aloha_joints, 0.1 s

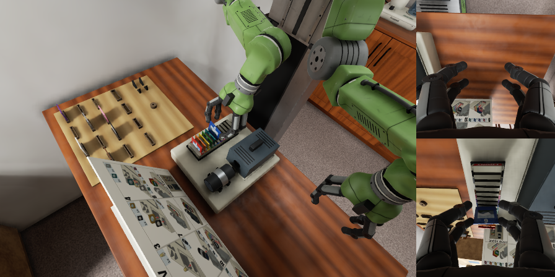R joints -64 -27 55 67 19 -113 8, 307 82 126, 30 -10 -95, 0 99 -11, 46, tips 19 -31 146, 18 31 146, -18 32 146, -18 -31 146. L joints 54 -22 33 97 53 -139 -91, 258 444 151, 0 0 -100, 0 100 0, 67, tips 18 41 146, 18 -41 146, -18 -41 146, -18 41 146. Torso joints 811. Base. Camera 600 329 623, -39 -39 -83, -78 62 8
[0.945, -0.389, 0.576, 1.698, 0.924, -2.419, -1.591, 0.53, 0.018, 0.041, 0.146, 0.018, -0.041, 0.146, -0.018, -0.041, 0.146, -0.018, 0.041, 0.146, -1.111, -0.477, 0.961, 1.169, 0.323, -1.966, 0.143, 0.37, 0.019, -0.031, 0.146, 0.018, 0.031, 0.146, -0.018, 0.032, 0.146, -0.018, -0.031, 0.146, 0.811, 0.000, 0.000, 0.000]

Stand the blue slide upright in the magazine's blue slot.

[0.945, -0.389, 0.576, 1.698, 0.924, -2.419, -1.591, 0.53, 0.018, 0.042, 0.146, 0.018, -0.042, 0.146, -0.018, -0.042, 0.146, -0.018, 0.042, 0.146, -1.108, -0.453, 0.941, 1.146, 0.312, -1.943, 0.143, 0.37, 0.019, -0.031, 0.146, 0.018, 0.031, 0.147, -0.018, 0.028, 0.146, -0.018, -0.028, 0.146, 0.811, 0.000, 0.000, 0.000]
